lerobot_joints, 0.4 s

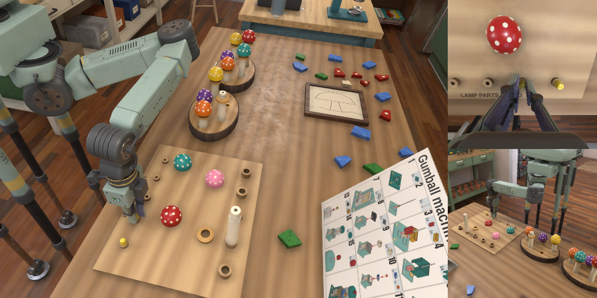R joints -30 105 87 132 77 82 82, 506 -213 39, 0 0 -100, -7 -100 0, 12. Torso joints 590. Base. Camera 759 -581 689, -7 70 -71, 99 15 5
{"j1.pos": -30.3, "j2.pos": 105.2, "j3.pos": 86.5, "j4.pos": 132.3, "j5.pos": 76.5, "j6.pos": 82.3, "j7.pos": 82.2, "grip.pos": 10, "t1.pos": 590.2, "forward.pos": 0.0, "left.pos": 0.0, "turn_left.pos": 0.0}

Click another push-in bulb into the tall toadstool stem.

{"j1.pos": -31.9, "j2.pos": 106.2, "j3.pos": 83.5, "j4.pos": 132.0, "j5.pos": 73.8, "j6.pos": 83.9, "j7.pos": 83.7, "grip.pos": 0, "t1.pos": 590.2, "forward.pos": 0.1, "left.pos": 0.0, "turn_left.pos": 0.0}
